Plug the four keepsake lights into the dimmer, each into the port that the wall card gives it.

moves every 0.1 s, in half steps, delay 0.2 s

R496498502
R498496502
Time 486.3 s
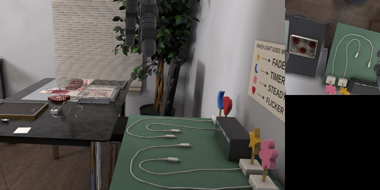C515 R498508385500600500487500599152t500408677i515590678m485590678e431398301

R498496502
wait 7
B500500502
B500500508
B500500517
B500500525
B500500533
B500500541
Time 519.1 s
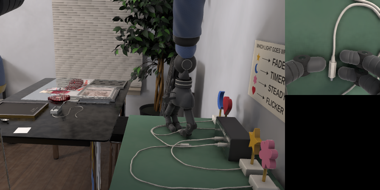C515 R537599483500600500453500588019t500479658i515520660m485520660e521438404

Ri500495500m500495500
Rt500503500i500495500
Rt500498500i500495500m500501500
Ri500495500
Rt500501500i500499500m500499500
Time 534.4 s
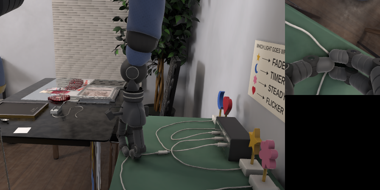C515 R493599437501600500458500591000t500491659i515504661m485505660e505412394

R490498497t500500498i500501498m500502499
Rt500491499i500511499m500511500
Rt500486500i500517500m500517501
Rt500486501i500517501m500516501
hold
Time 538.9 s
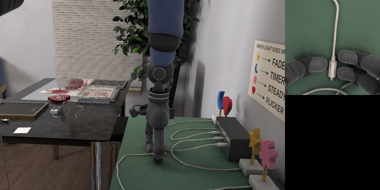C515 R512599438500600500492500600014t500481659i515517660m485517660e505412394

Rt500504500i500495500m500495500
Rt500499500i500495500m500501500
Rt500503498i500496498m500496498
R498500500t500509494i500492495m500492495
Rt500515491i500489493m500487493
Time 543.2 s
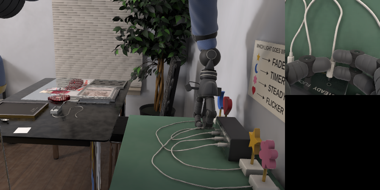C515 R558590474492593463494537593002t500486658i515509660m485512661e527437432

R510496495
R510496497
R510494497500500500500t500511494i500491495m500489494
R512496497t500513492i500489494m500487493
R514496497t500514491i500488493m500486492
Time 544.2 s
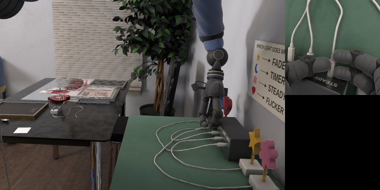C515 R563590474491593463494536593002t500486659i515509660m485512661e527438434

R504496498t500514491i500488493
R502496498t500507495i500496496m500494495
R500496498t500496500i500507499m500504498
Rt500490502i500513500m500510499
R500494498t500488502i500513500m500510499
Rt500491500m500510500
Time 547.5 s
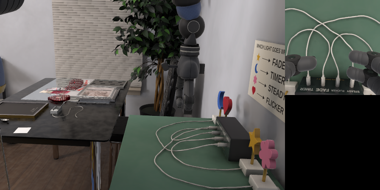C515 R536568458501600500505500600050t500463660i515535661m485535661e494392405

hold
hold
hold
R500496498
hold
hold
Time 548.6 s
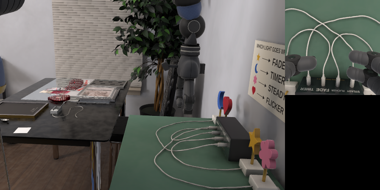C515 R536567458500600500505500600050t500463660i515535661m485535661e494392405

hold
hold
hold
hold
hold
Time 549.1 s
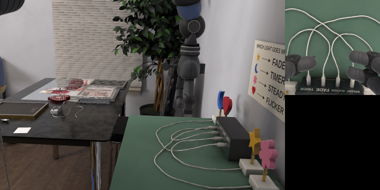C515 R536567458500600500505500600050t500463660i515535661m485535661e494392405

done
